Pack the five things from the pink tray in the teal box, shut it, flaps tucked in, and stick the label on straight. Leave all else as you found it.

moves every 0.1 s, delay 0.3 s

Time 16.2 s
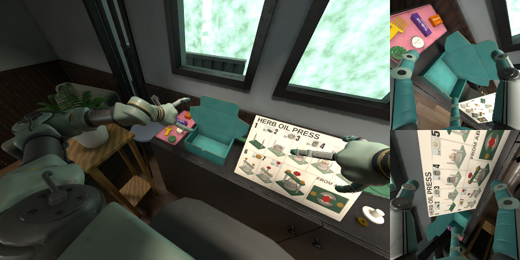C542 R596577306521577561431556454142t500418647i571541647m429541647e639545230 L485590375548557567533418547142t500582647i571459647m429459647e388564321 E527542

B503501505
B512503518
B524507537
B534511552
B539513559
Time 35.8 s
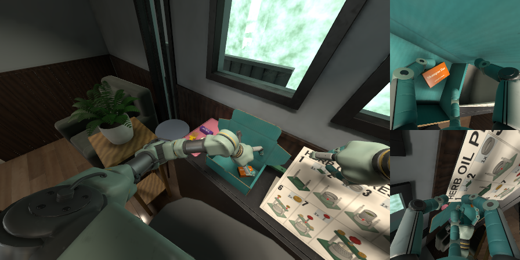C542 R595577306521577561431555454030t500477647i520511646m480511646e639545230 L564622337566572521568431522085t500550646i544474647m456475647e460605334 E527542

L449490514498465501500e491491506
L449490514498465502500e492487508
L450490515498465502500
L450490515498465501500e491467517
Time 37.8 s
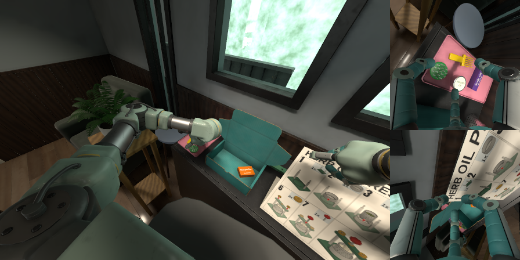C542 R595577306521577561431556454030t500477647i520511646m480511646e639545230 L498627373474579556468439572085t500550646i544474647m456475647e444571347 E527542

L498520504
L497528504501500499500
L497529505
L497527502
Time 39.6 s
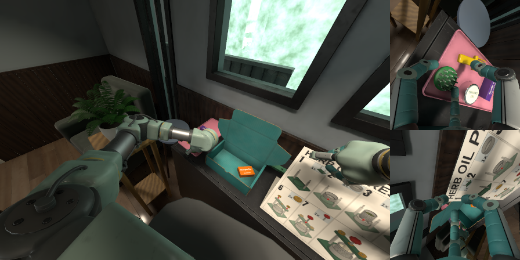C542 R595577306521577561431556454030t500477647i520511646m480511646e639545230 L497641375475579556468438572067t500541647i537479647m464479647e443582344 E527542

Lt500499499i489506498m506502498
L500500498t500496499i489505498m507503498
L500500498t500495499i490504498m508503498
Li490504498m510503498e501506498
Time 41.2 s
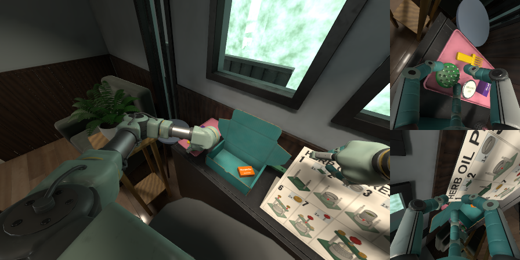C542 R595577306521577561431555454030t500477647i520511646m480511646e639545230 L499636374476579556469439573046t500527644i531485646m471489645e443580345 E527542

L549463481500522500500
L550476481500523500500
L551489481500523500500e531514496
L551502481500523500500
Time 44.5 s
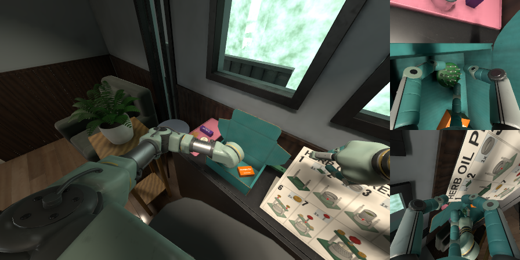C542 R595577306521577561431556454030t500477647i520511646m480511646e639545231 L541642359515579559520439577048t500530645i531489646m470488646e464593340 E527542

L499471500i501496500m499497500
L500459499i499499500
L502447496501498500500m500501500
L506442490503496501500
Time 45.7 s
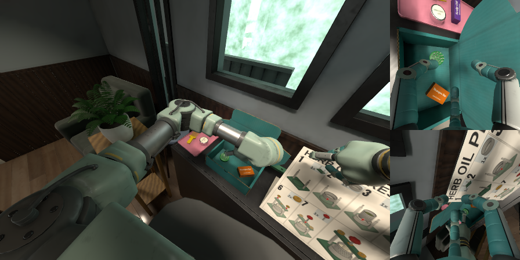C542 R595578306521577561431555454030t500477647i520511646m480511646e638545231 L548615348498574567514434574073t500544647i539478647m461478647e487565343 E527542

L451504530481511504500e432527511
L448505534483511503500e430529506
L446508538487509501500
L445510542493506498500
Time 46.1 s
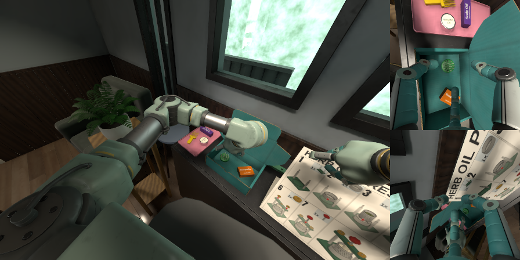C542 R595577306521577561431556454030t500477647i520511646m480511646e639545231 L537615353497586552524451583073t500544647i539478647m461478647e476563347 E527542

L446513544500503495500
L448515545506500493500e439535484
L449517546511497491500e442537479
L451518547514495490500
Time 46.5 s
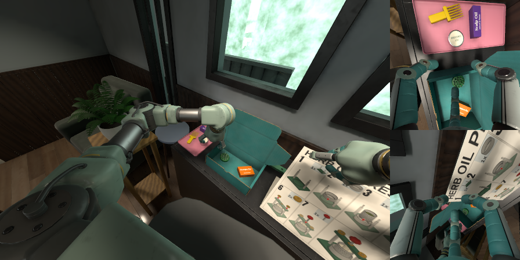C542 R595577306521577561431555454030t500477647i520511646m480511646e639545230 L520618365501592539533463587073t500544647i539478647m461478647e452572348 E527542

L451518547516494489500
L454516544516495490500
L467511531512497493500
L482505517
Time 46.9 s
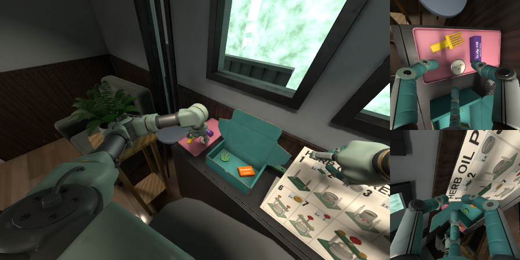C542 R595577306521577561431556454030t500477647i520511646m480511646e639545230 L504624381509587549525451583073t500544647i539478647m461478647e432583342 E527542

L494500506503499498500
hold
hold
hold
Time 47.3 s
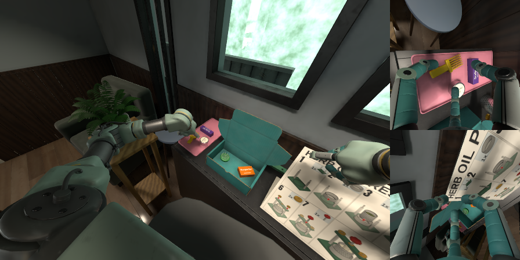C542 R595577306521577561431556454030t500477647i520511646m480511646e640545230 L494628391513579560518439577073t500544647i539478647m461478647e420587336 E527542

hold
L500499498
L500500497
L501500497
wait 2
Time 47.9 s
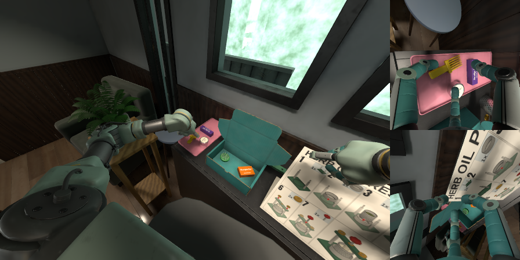C542 R595577306521577561431556454030t500477647i520511646m480511646e639545230 L494628392513579560517439577073t500544647i539478647m461478647e419587335 E527542

hold
hold
Le504510497
Le506519493
Le509525491
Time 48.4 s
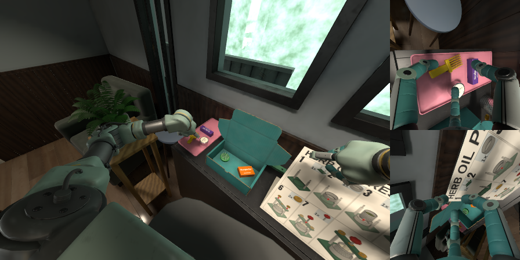C542 R595577306521577561431556454030t500477647i520511646m480511646e639545230 L494628391513579560517439577073t500544647i539478647m461478647e419587335 E527542

Le510527489
Le512528489
Le512526489
hold
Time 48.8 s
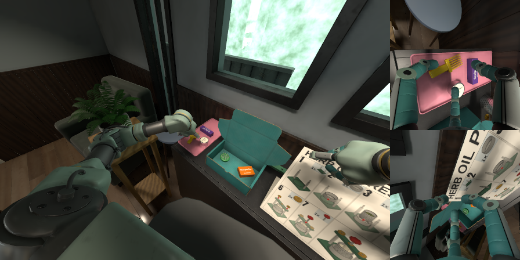C542 R595577306521577561431556454030t500477647i520511646m480511646e639545230 L494629391513579560517439577073t500544647i539478647m461478647e420592334 E527542

hold
hold
hold
hold
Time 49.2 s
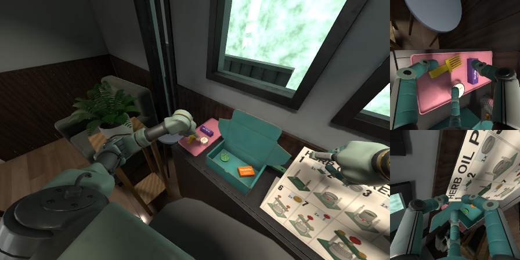C542 R595577306521577561431556454030t500477647i520511646m480511646e639545230 L494629391513579560517439577073t500544647i539478647m461478647e423600330 E527542

L500505501t500495500i493504500m507504500
L501511503i491505500m509505500
L501517505t500495500i496503500m505502500
L502518505500499500500t500494500i496503500m504502500
L501519505t500497499i497502499m503502499
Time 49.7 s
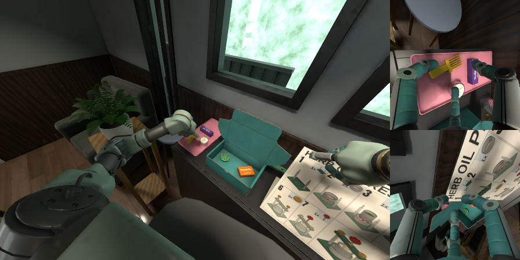C542 R595577306521577561431556454030t500477647i520511646m480511646e639545230 L494629391513579560517439577071t500543647i538478647m462479647e423601330 E527542

L501518504t500494498i491505498m508505498
L501516502t500498499i498501499m502501499
L500514501t500495499i495502499m505503499
L500513500t500501501i503498501m497498501
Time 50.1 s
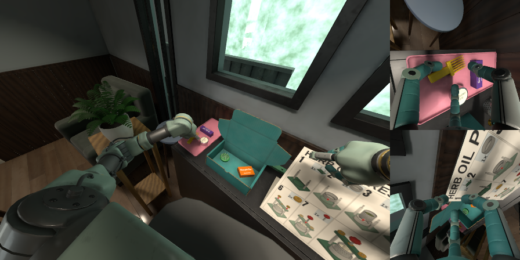C542 R595577306521577561431556454030t500477647i520511646m480511646e639545230 L495635393513579560517439577056t500536647i531482647m469482647e425603329 E527542

L499512500e503509495
L499508499e503507496
hold
L500499499
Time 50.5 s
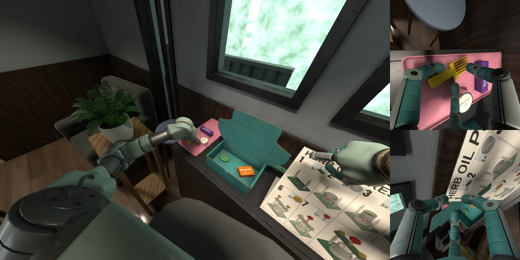C542 R595577306521577561431556454030t500477647i520511646m480511646e639545230 L495641394513579560517439577047t500532645i527485646m473485645e425605328 E527542

hold
hold
hold
L500499498t500492500i493504500m507504500
Lt500488500i490506500m510506500
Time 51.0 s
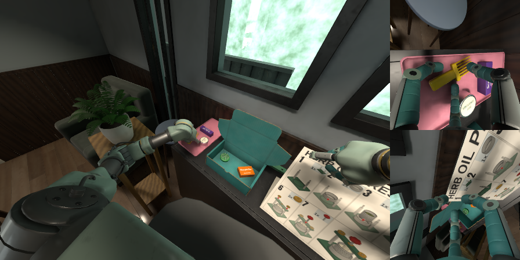C542 R595577306521577561431556454030t500477647i520511646m480511646e639545230 L495643394513579560517439577053t500534646i530483646m470483646e425607326 E527542

L499500498t500488500i490506500m510506500
L499500498501499500500t500488500i490506500m510506500
L499500497t500489500i490506500m510506500
Lt500498499i497502499m503502499
L500500497t500498498i494503496m506503496
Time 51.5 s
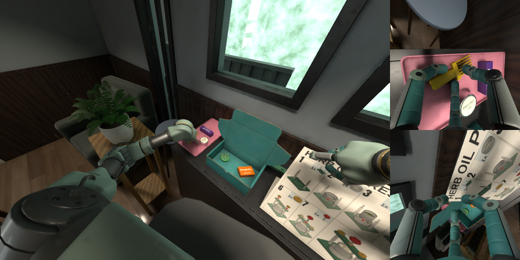C542 R595577306521577561431556454030t500477647i520511646m480511646e639545230 L495643394513579560517439577031t500523647i521488647m479488646e425607326 E527542

Lt500497497i490504494m510504494
L499500498
L499500498500500499500t500497498
L499499498
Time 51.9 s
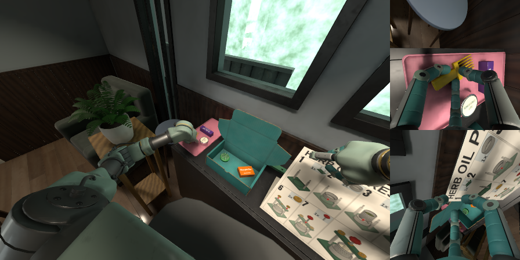C542 R595577306521577561431556454030t500477647i520511646m480511646e639545230 L495644393512579561516438577021t500516645i517492646m482492646e425607326 E527542

hold
hold
hold
hold
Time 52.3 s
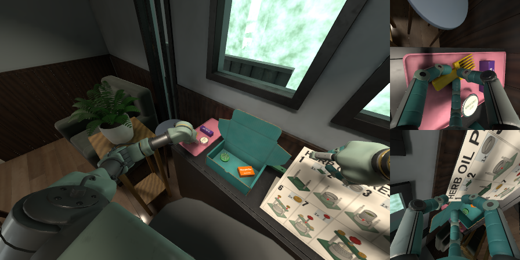C542 R595577306521577561431556454030t500477647i520511646m480511646e639545230 L495644393513579561516438577017t500512643i517494645m483493645e425607325 E527542

L500485498
L502472495500501500500
L510463483500503500500
L519464468500507500500
L528468454500510500500
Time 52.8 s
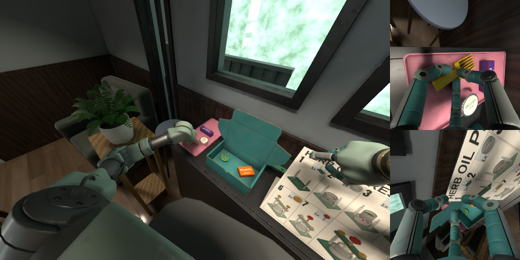C542 R595577306521577561431556454030t500477647i520511646m480511646e639545230 L495644393513579560516438577017t500512643i517494645m483494645e425607326 E527542

L532472446500511501500
L535474443500512501500
L536474442500512500500e528505506
L536475442500513500500e532504507
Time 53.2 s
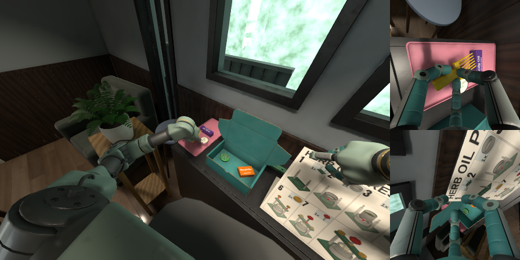C542 R595577306521577561431556454030t500477647i520511646m480511646e639545230 L500632385517578560520438576017t500512643i517494645m483494645e426605328 E527542

L536475441500513500500e536502508
L535474442500513500500e540496511
L535474442500512500500e543487516
L536474442500512500500e543469525
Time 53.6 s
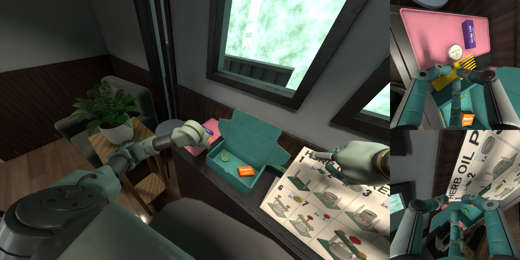C542 R595577306521577561431556454030t500477647i520511646m480511646e639545230 L512624366524578557531438572017t500512643i517494645m483494645e433606330 E527542

L536474442500513500500e545450532
L535475442499513500500e548437533
L535477443499512501500e555434528
L540481450499512501500e559448515
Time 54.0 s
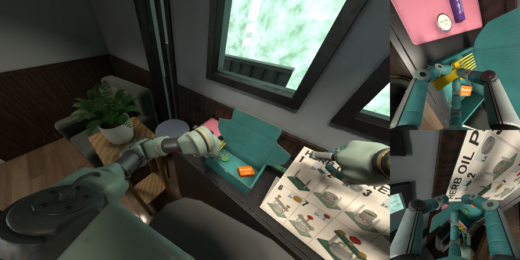C542 R595577306521577561431556454030t500477647i520511646m480511646e639545230 L524616347532578553541438567017t500512643i517494645m483494645e447602335 E527542

L545488462499511501500
L549502487499508500500
L547517511
L536531524
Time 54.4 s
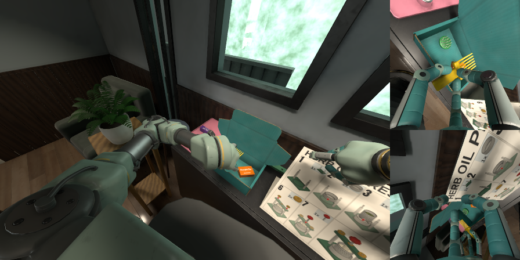C542 R595577306521577561431556454030t500477647i520511646m480511646e639545230 L537609328539578548550438560017t500512643i517494645m483494645e464581345 E527542

L524538524
L512530515i491502496
L504517507
L500505502501500499500e496512495
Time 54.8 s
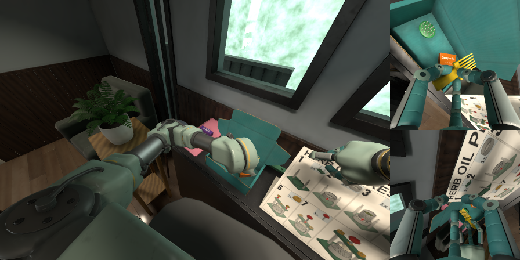C542 R595578306521577561431555454030t500477647i520511646m480511646e639545231 L553612328542579544555439557017t500512643i517494645m483494645e474588341 E527542

hold
hold
hold
hold
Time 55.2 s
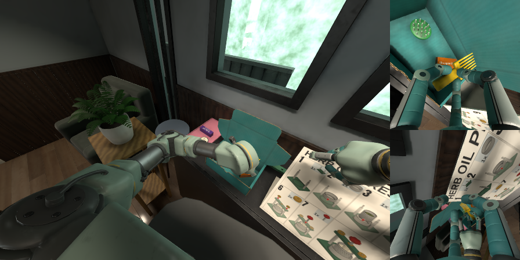C542 R595577306521577561431556454030t500477647i520511646m480511646e639545230 L557620331542579544555439557017t500512643i517494645m482494645e473596336 E527542

hold
hold
hold
hold
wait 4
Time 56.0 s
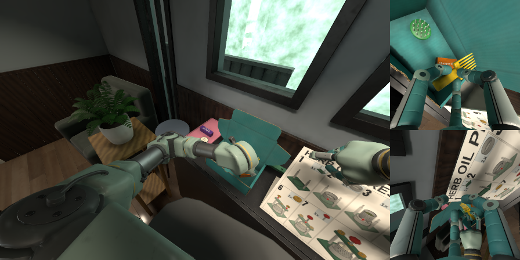C542 R595577306521577561431556454030t500477647i520511646m480511646e639545230 L556620332543579545554438557016t500512643i516494645m482494645e473597336 E527542

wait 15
L499509500
L499519502500501500500
L498528503
L498530503500502500500
L498529503
L499525502
L499522501
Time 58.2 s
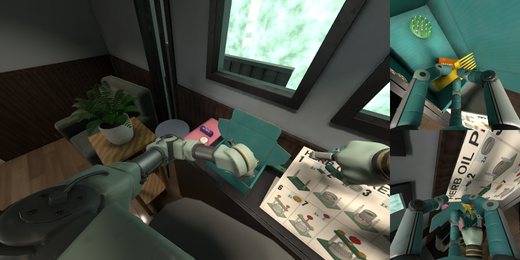C542 R595577306521577561431555454030t500477647i520511646m480511646e639545230 L557625332543579544555438556016t500512643i516494645m482494645e471601335 E527542

L499518499
L498512499
hold
hold
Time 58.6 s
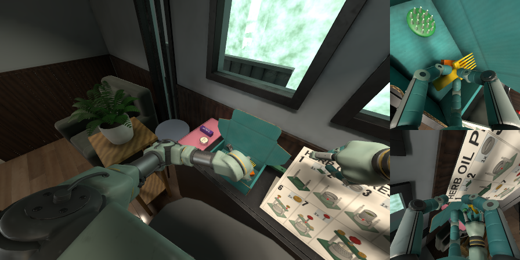C542 R595577306521577561431556454030t500477647i520511646m480511646e639545230 L557634333543579544555438556016t500512643i516494645m482494645e468605332 E527542

hold
L499499499
hold
hold
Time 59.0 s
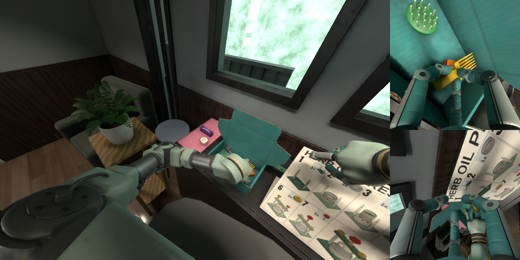C542 R595577306521577561431556454030t500477647i520511646m480511646e639545230 L556638333543579544556438556016t500512643i516494645m482494645e467607331 E527542

L499498500t500501501i492501497m508501497
L500497500t500509502i500497499m500497499
Lt500520503i511490501m490491501
L500496500t500523503i516488502m486488502
L499495500i515490502m486489502
L499492501i509495501m492494501
L499483500i503498500e503495503
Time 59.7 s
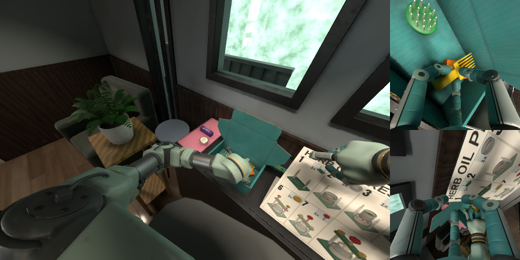C542 R595577306521577561431556454030t500477647i520511646m480511646e639545230 L557638333543579544556438556026t500521645i519491645m480491645e467607331 E527542

L499472500
L500457499
L499450499
L499460499
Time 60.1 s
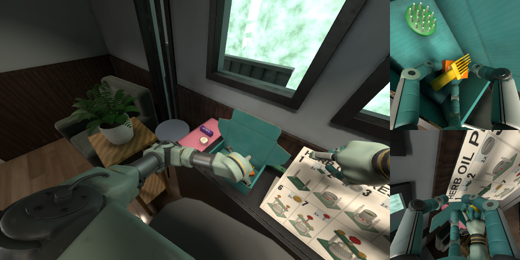C542 R595577306521577561431556454030t500477647i520511646m480511646e639545230 L557636334543579544556438556059t500537647i532482647m468481647e467606332 E527542

hold
L498491500
hold
hold
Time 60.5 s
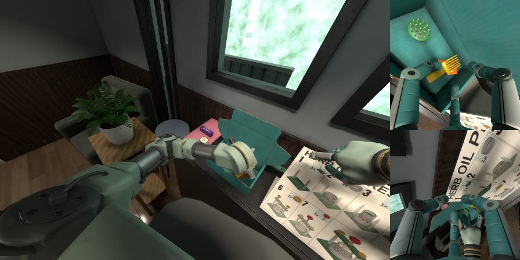C542 R595577306521577561431556454030t500477647i520511646m480511646e639545230 L557622334544579544555438556059t500537647i532481647m468481647e471598336 E527542

hold
hold
hold
hold
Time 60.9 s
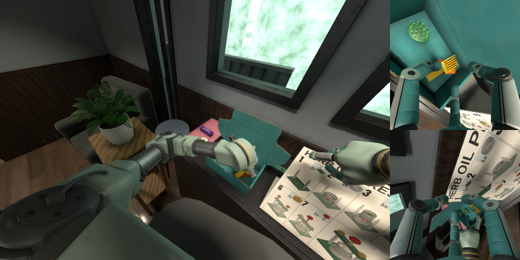C542 R595577306521577561431556454030t500477647i520511646m480511646e639545230 L557620334543579544556438556059t500537647i532481647m468481647e472597336 E527542

L498499500
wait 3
L492476498498497497500t500504500i503498500m497498500
L486454497496493495500t500512500i510494500m490494500
L480436497495490494500t500520500i517490500m483490500
L478433496495488494500t500525500i522487500m478487500e500438525
L477432500494487493500t500526499i524486499m476486499e496433522
L477434505492485492500t500520500i519489500m481489499e488434519
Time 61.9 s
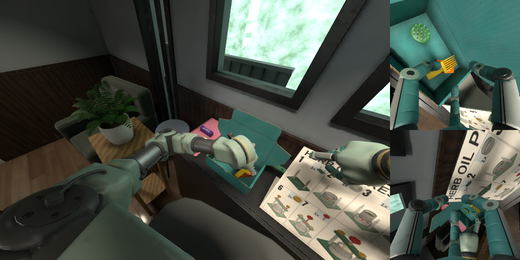C542 R595577306521577561431555454030t500477647i520511646m480511646e639545230 L555615334544578544552438559066t500542647i535480647m465479647e471593339 E527542

L477440514491483491500i512493499e478443516
L477449522490482491500t500505500e475456510
L478459529489482491500
L480468535489482491500
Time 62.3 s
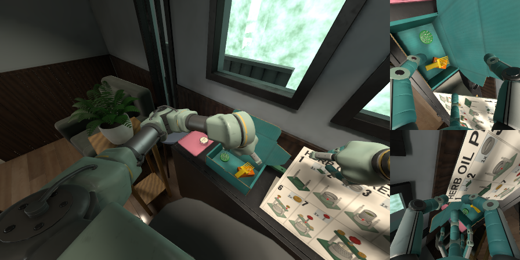C542 R595577306521577561431556454030t500477647i520511646m480511646e639545230 L548593334544578545538439569127t500572647i562464647m438464647e470571347 E527542

L481476539489482491500
L483482542489481491500
L483486545489481491500
L484488546489481491500e483509499
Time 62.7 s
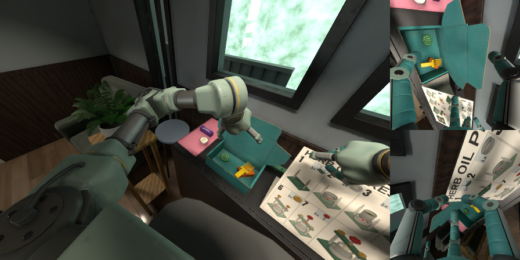C542 R595577306521577561431556454030t500477647i520511646m480511646e639545230 L541578342543579544516445582138t500577647i567461646m434462647e461559350 E527542

L484489546489482491500
L484490546489482491500
L484490546489482491500
L485491545489481491500
